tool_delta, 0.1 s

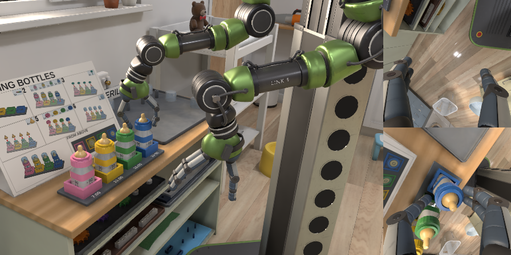R -136 479 1079, 19 98 3, 97 -19 14, 61, tips 0 -39 145, 12 38 147, -12 38 147. L 50 473 711, -30 95 -5, 94 30 16, 126, tips 0 75 145, 12 -74 147, -12 -74 147. Base. Camera 592, 2 41 91, 100 -5 0

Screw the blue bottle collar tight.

R500500500500500498499t500502500i500498500m500498500 L500500500 B500500500
